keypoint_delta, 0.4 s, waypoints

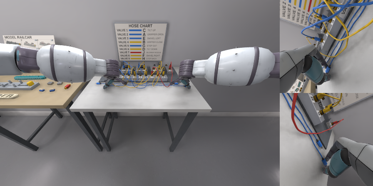R 355 402 570, 58 82 5, 1 -6 100, 7, tips 20 39 153, 23 79 155, 9 54 93. L -252 402 570, -57 82 5, -2 5 -100, 7, tips 20 -38 153, 23 -78 155, 8 -54 93. Base. Head 0 40. Camera 1272, 0 64 77, 100 0 0

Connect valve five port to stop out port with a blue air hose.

R500501501501499506501500494t501506500i500499500m500500500 L500502501499499507499500492t501495500i500502500m500499500 B500500500
